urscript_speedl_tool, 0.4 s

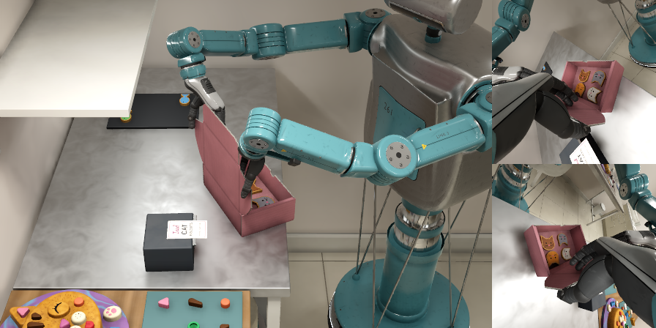R -105 967 1417, -26 96 -13, 79 13 -60, 51, tips 15 13 125, 22 79 125, 4 79 125. L 1 967 1199, -26 96 -13, -2 -14 -99, 50, tips 15 -15 124, 21 -79 125, 4 -79 126. Base. Camera 2015, 0 60 80, 100 0 0

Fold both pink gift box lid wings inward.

speedl(in_tool([0.012, 0.007, -0.010, 0.02, -0.04, 0.56]), a=5) # right
rq_move(137) # right
set_thumb([-0.001, -0.008, 0.000]) # right
set_index([0.000, -0.014, 0.000]) # right
set_middle([0.000, -0.010, 0.000]) # right
speedl(in_tool([0.012, -0.007, -0.010, -0.02, -0.03, -0.56]), a=5) # left
rq_move(142) # left
set_thumb([0.000, 0.007, 0.000]) # left
set_index([0.000, 0.014, 0.000]) # left
set_middle([0.000, 0.014, -0.002]) # left
set_base([0.000, 0.000, 0.000])
